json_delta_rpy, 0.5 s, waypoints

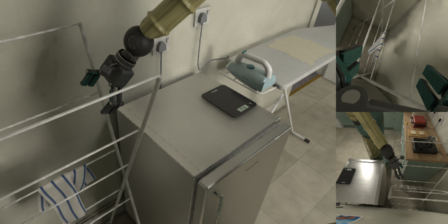R 912 -278 1130, 58 17 -80, 66 -67 34, 112. Camera 642 449 1672, 5 -79 -62, -100 -9 3

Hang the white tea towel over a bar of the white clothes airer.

{"done": true}
